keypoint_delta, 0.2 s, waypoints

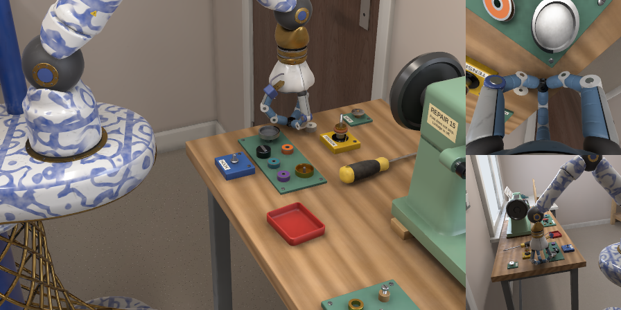R 104 727 1286, 0 100 0, -48 0 88, 14, tips 0 -16 132, 13 7 132, -13 7 132. Base. Camera 738, -1 53 85, 100 3 0

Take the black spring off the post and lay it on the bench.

R499509500494501512507500488t500503498i497498498m504498497 B500500500
